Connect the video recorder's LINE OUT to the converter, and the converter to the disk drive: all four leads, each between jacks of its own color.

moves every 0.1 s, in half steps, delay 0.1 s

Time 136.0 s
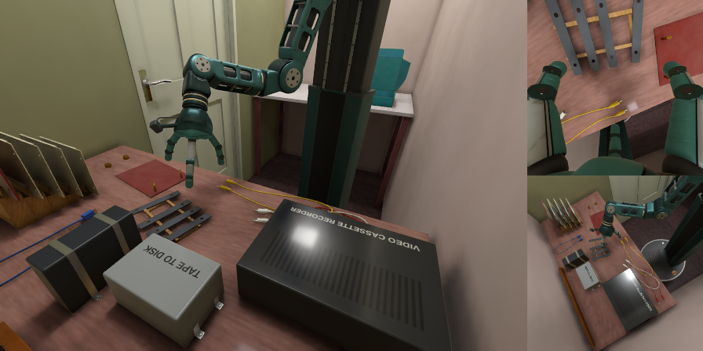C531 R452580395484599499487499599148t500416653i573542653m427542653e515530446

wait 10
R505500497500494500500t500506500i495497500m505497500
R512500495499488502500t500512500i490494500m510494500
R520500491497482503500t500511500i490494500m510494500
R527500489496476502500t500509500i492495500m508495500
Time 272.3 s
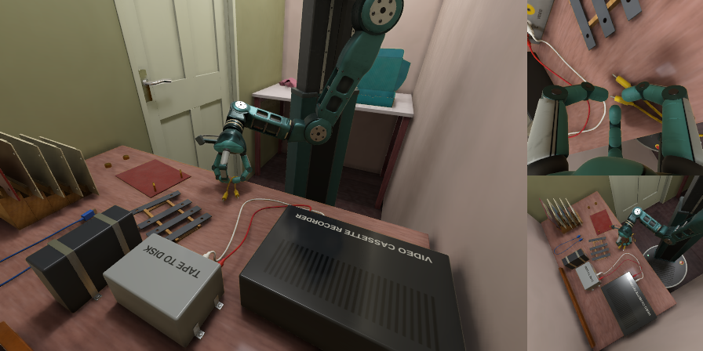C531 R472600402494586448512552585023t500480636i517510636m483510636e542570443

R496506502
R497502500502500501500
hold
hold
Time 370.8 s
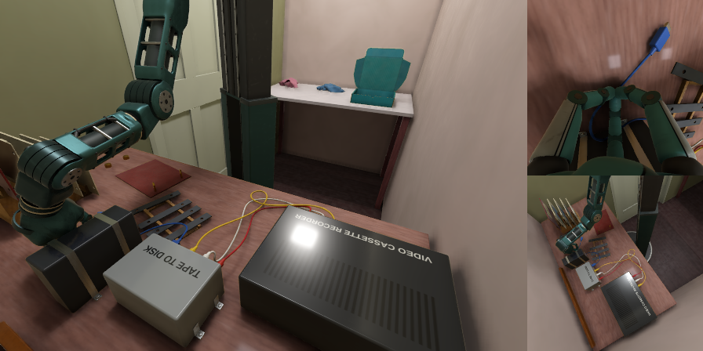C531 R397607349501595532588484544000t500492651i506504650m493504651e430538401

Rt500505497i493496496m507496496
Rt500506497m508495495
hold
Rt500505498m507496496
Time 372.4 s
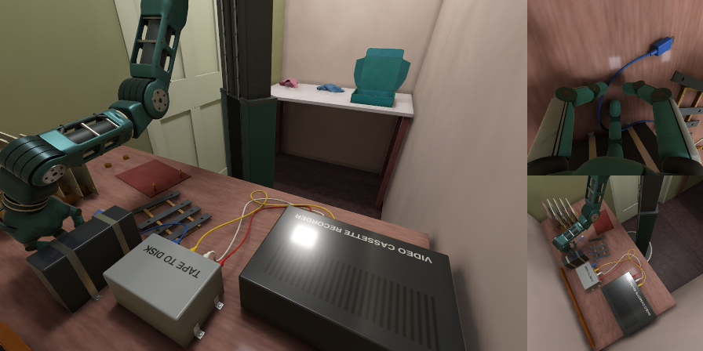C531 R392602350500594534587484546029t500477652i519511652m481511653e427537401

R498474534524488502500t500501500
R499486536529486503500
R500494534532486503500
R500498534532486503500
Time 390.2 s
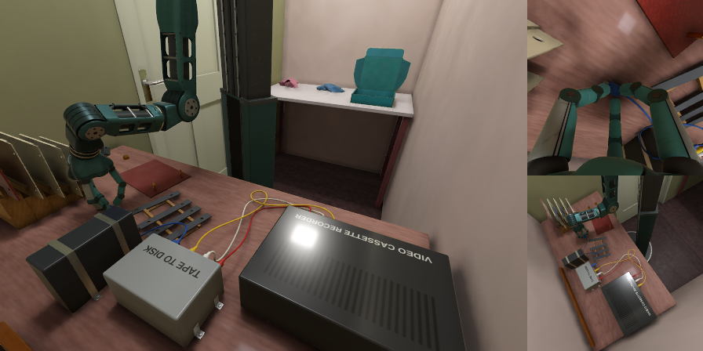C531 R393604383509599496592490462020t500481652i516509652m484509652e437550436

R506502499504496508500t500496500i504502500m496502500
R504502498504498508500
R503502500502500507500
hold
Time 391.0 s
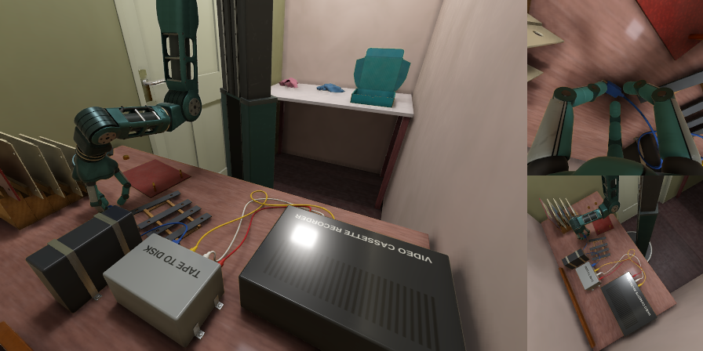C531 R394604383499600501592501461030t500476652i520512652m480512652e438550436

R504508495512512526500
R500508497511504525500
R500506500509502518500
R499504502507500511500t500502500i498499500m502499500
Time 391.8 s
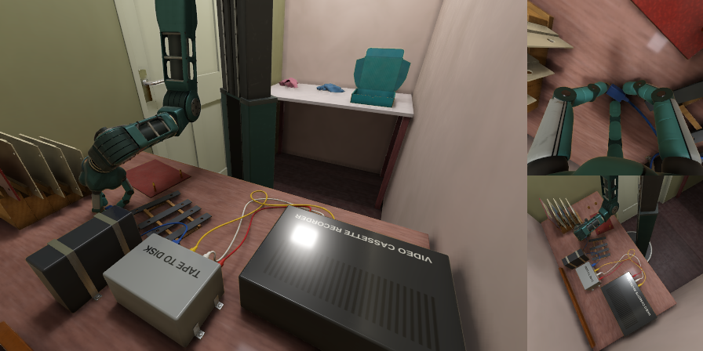C531 R392606383475596513586529457021t500480650i516509650m484509650e438550432

R500500500507500514500t500500502i504502502m496502502
R503500500507500514500t500494503i503502502m497502502
R504500498509498520500t500498501i498499500m502499500
R504502498514496527500t500505498i492495497m509495497
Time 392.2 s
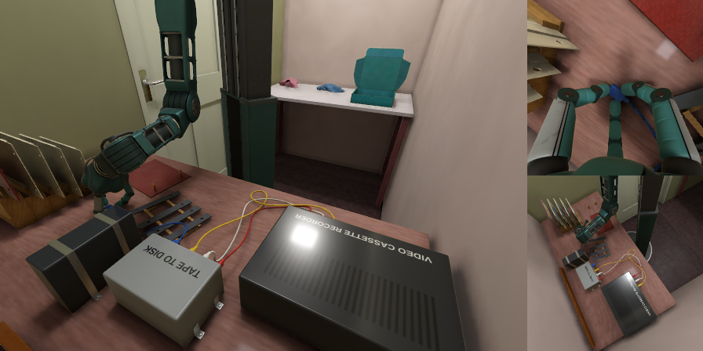C531 R392606383463591518582542460024t500479652i517510651m483510652e439549430

R507502498514494530500t500508497i490494496m510494496
R505500497514492530500i491495496m509495496
R506502499514488530500
R504502498511488527500
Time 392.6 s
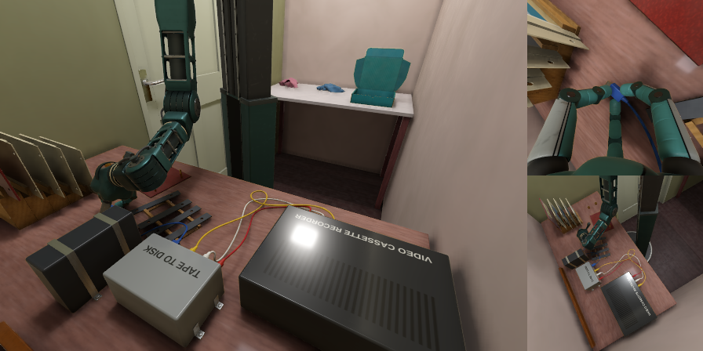C531 R393606383444579524573561469015t500487649i515509651m485508651e441548425

R503502500506492518500t500499501i494497498m506497498
Rt500496503i503502501m498501501
R497502500t500496502i499499500m502499500
Rt500501500i494497498m506496497
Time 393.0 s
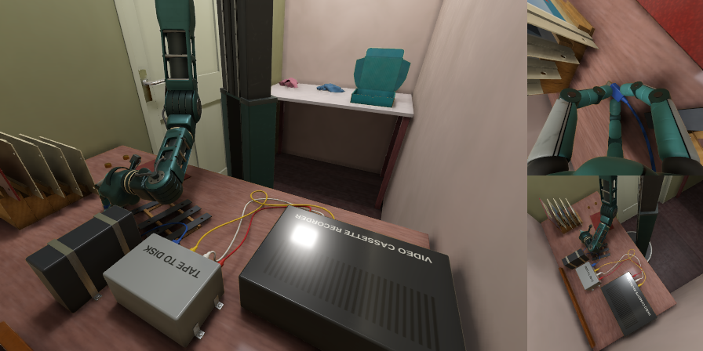C531 R393606383434571524567570475019t500484651i517510652m485509652e442548424

Rt500505497i490494495m510494495
hold
hold
R499500502t500501500i491495496
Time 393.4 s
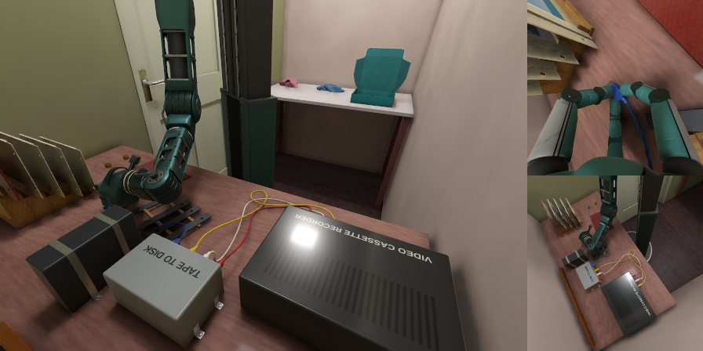C531 R393606383435572524567570475014t500488649i515509651m486508651e442548424

R499498502497502497500t500501500i490494495m510494495
R498498499490504497500t500504499i487492493m513492493
R498494499481506495500t500504498i486492492m514492492
R499490502471510491500
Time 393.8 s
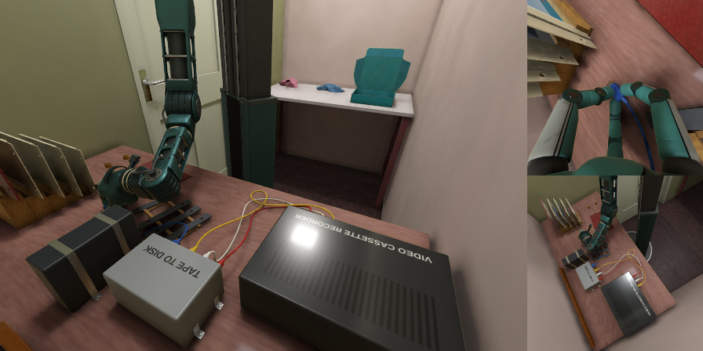C531 R393605383437575520568566468011t500492648i515509651m486508651e441549427

R499488502462514489500
R500486500456516487500
R500484500452518486500
R502484501452520486500
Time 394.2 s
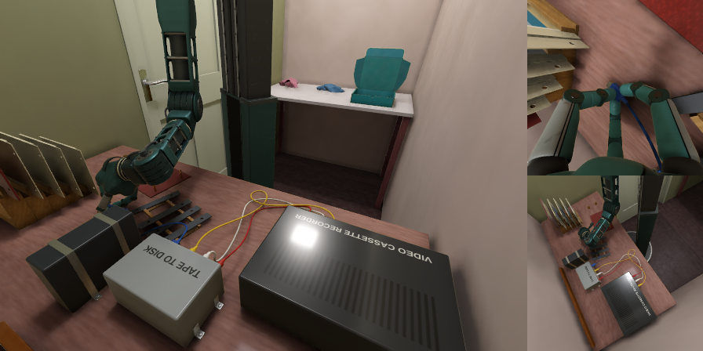C531 R393603382445584504569548445011t500493647i515509651m486508651e441550436

R504484501453522485500
R506484499453522485500
R507482498455524486500
R507482498455526486500
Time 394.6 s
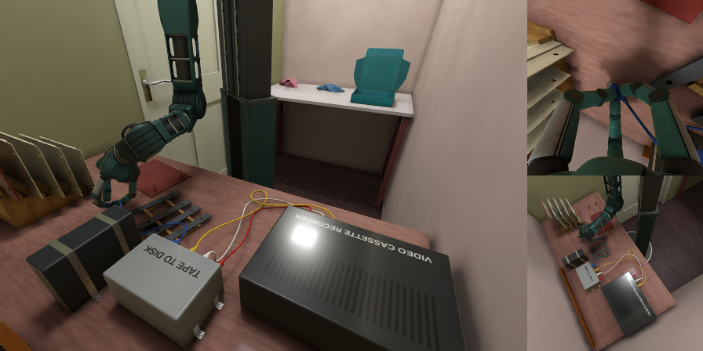C531 R394600382454587481561515422011t500493647i515509651m486508651e442551445

R508482499456528484500
R510480498457528483500
R511476496459530484500
R511474496459530484500
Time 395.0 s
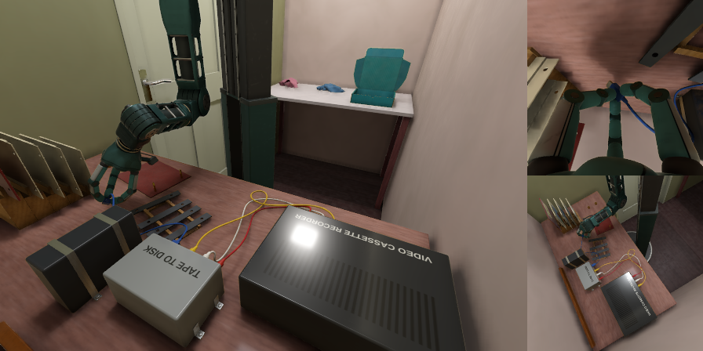C531 R396595380458582462543481412011t500493647i515509651m486508651e443550452

R512474495460532483500
R515472494460532483500
R516470493461532481500
R518466491461534481500
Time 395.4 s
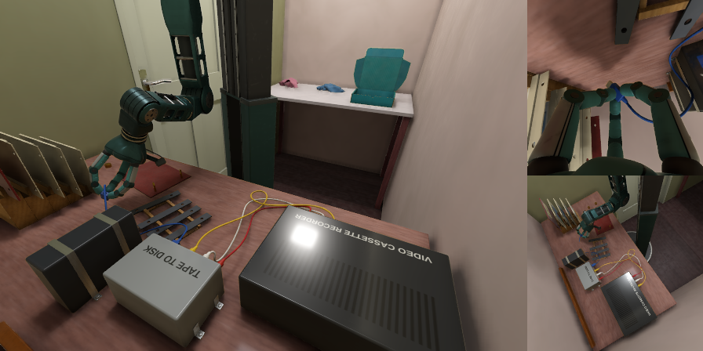C531 R400588378456572446513446417011t500493647i515509651m486508651e445550457

R519466492462534479500
R522466489462532479500
R525464489464534478500
R527466489465534476500
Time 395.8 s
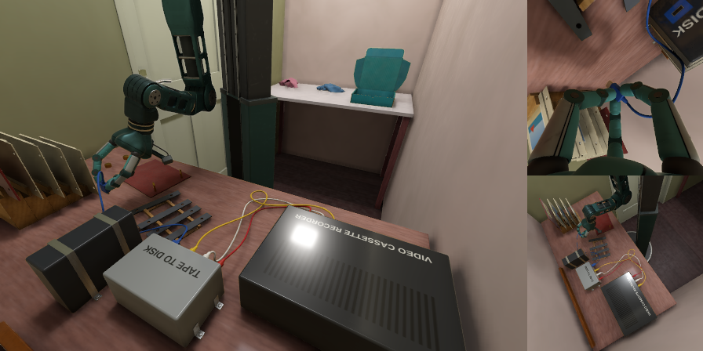C531 R405580376452563439483425436011t500493647i515509651m486508651e446549461

R529466487463534475500
R531468487465532474500
R536472488466532472500
R539474488466532472500
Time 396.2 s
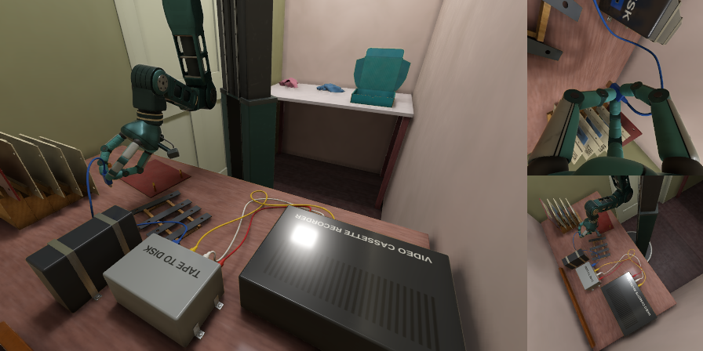C531 R412573373448557436454418465011t500493647i515509651m486508651e445548465

R541478487467532470500
R544486487467530468500
R546494488468528466500
R544504490470528465500
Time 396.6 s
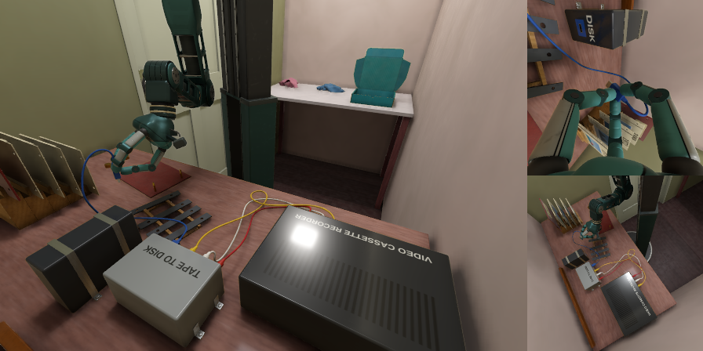C531 R421569370446554435431428498011t500493647i515509651m486508651e442547470

R540514492471526463500
R536524494472526462500
R532528493471526460500
R528530492471524460500
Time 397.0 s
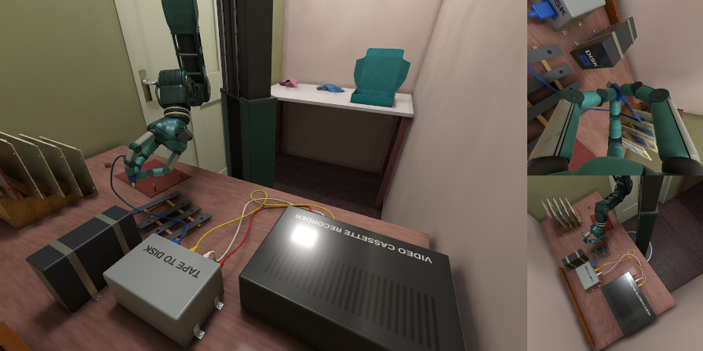C531 R429573369448555435417449524011t500493647i515509651m486508651e439545476

R522534489472524459500
R517534488472524459500
R512532489473522460500
R509530489473522460500
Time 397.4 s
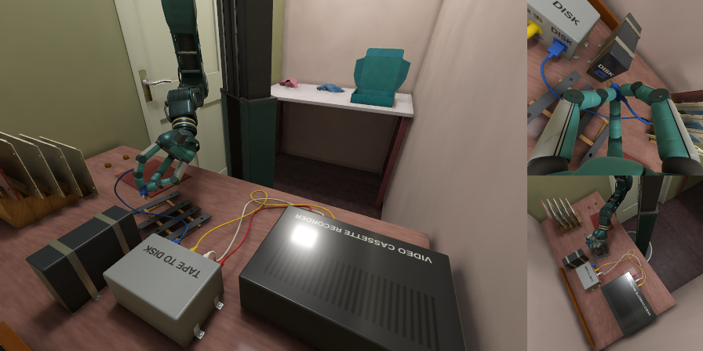C531 R433580367453557433413484547011t500493647i515509651m486508651e437543480

R505530488473524457500
R502528488473522457500
R498526490475524458500
R496522492477524458500
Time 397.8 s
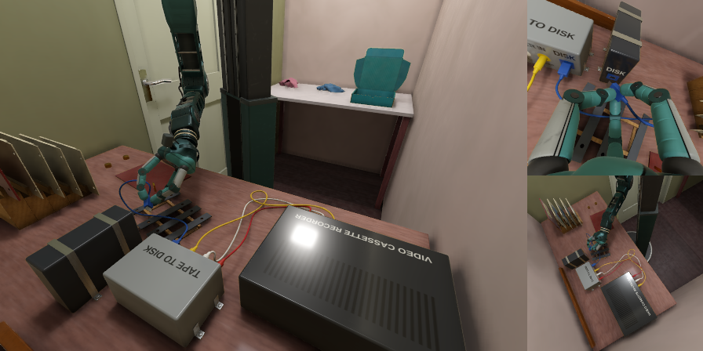C531 R434588364459558429427525563011t500493647i515509651m486508651e438543480

R498518493479522459500
R494514495484522466500
R494512495487522469500
R494512495485526467500
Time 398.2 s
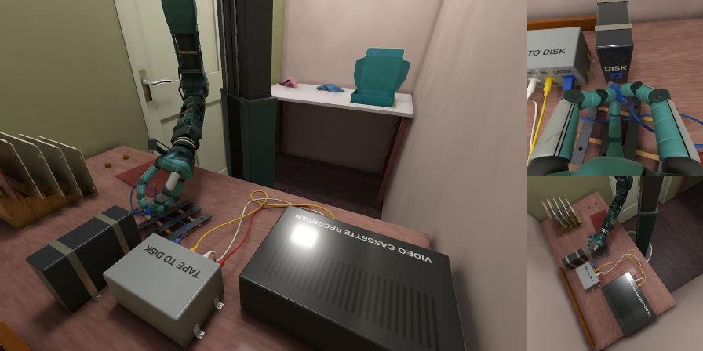C531 R433591363464559428446549568011t500493647i515509651m486508651e437544478

R494514495486530463500
R493516496487532459500
R494512495487532459500
R497510495489534460500
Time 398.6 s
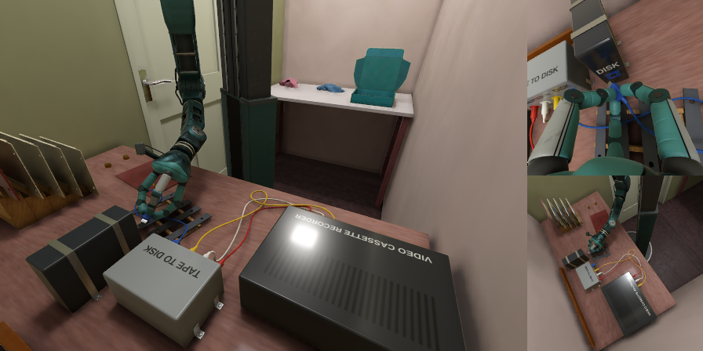C531 R432594362466562430479568570011t500493647i515509651m486508651e434545474

R497510495491534461500
R498508496492532465500
R500506497494528469500
R501504496497522479500
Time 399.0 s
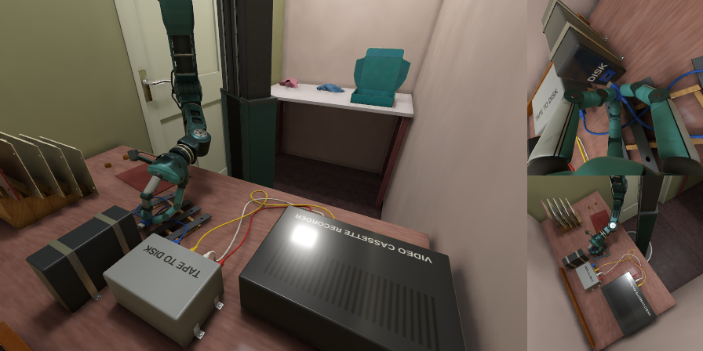C531 R432596361468568434520573565011t500493647i515509651m486508651e433547468

R500504497499514486500
R501502498499508492500
R500498500498504496500
hold
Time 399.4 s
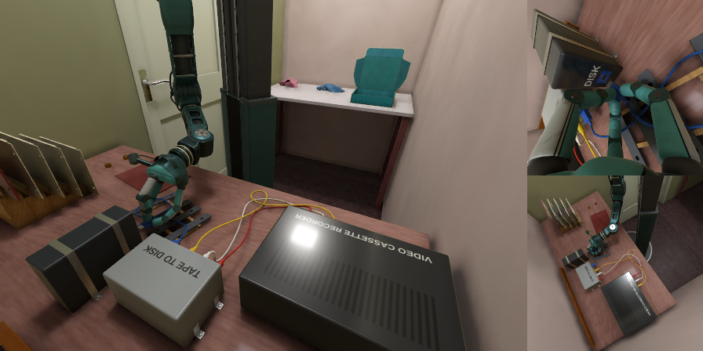C531 R432597360468570436531572562011t500493647i515509651m486508651e433547467

hold
hold
hold
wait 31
R495502493
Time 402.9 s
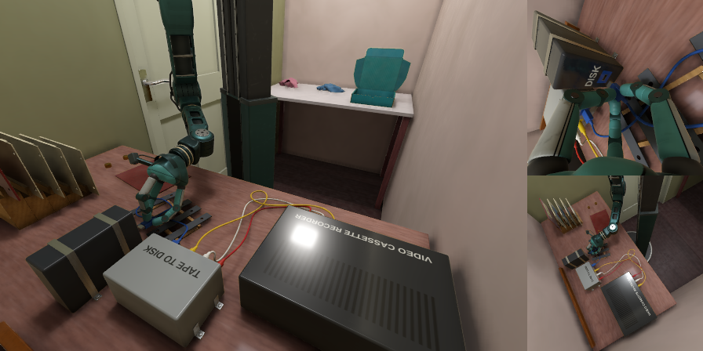C531 R432597361468569436530572562011t500493647i515509651m486508651e433547467

R492504488502498501500
R491504485502496501500
R492502488
R495500491
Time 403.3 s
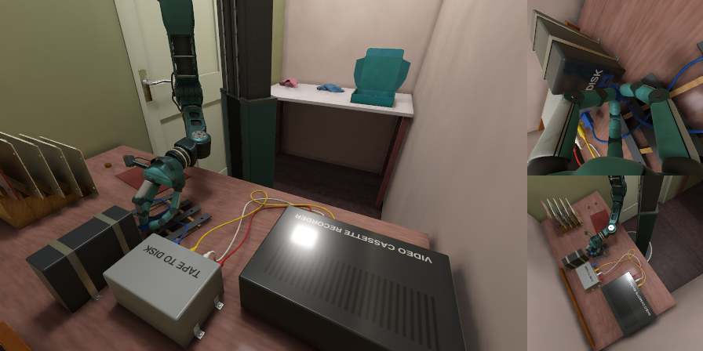C531 R430598358469570436529572563011t500493647i515509651m486508651e435548466

hold
R500502497
R500502497
R500502497
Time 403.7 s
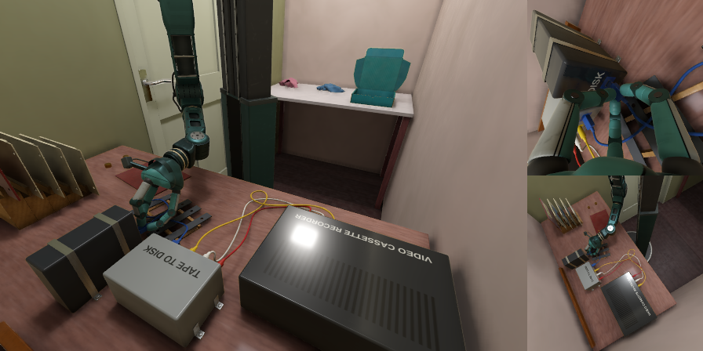C531 R430598357469570435529572563011t500493647i515509651m486508651e435548465

R500502497
R500502497
R498500496
hold
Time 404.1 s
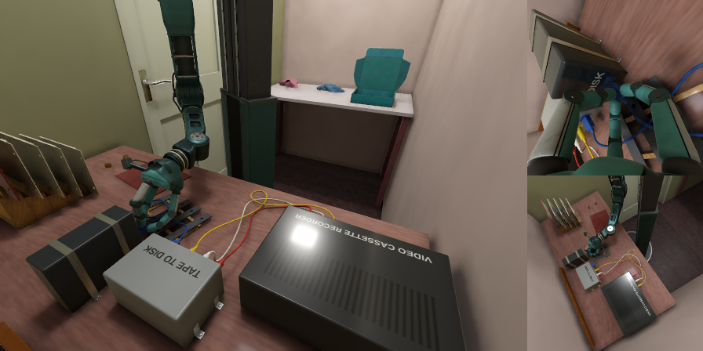C531 R430598357469570436529572564011t500493647i515509651m486508651e436548465

R498500496497500500500i486492493
R498498496495500503500
R498498496492500504500
R497498495492500504500
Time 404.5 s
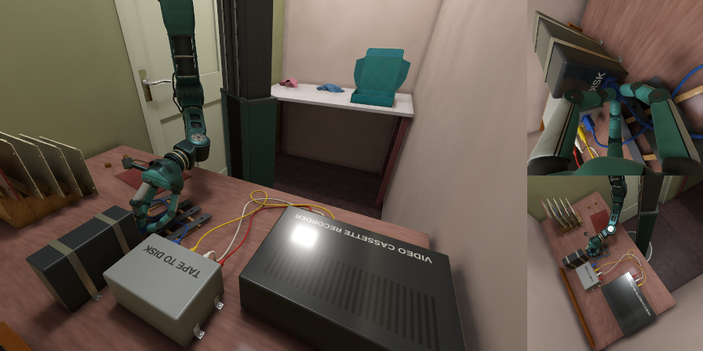C531 R430598356468567433528575561011t500493647i515509651m486508651e436548465

R497498495495500503500
R498498496496500502500
R497498495496500502500
hold
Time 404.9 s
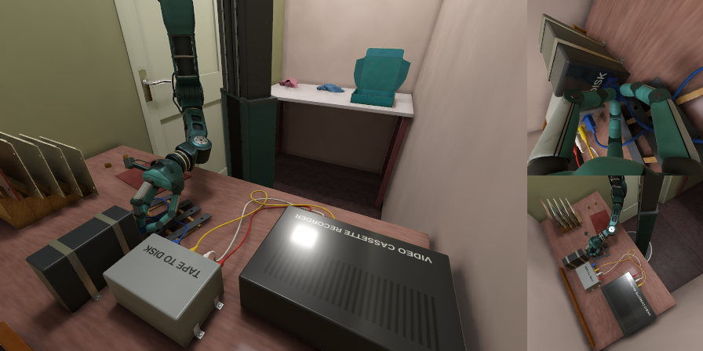C531 R430598356467564431526577559011t500493647i515509651m486508651e435548464

hold
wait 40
Rt500505497i479488487m521488487
R497498495t500509495i475485483m525486483
R497496495t500508495m525485482
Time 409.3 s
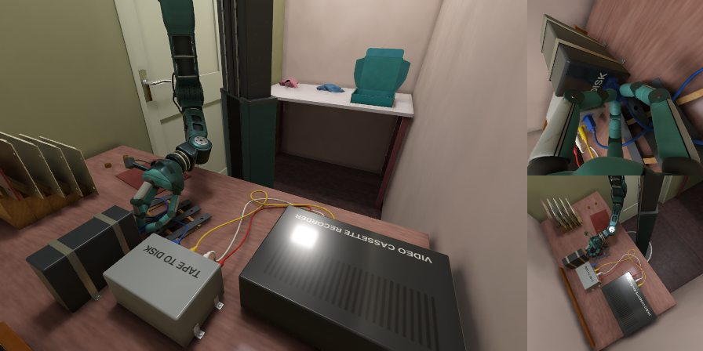C531 R430597356467564431526577559007t500497644i515508651m486508651e435548464

R495496493t500504498
R496498492
R496498492t500499501
R495498491
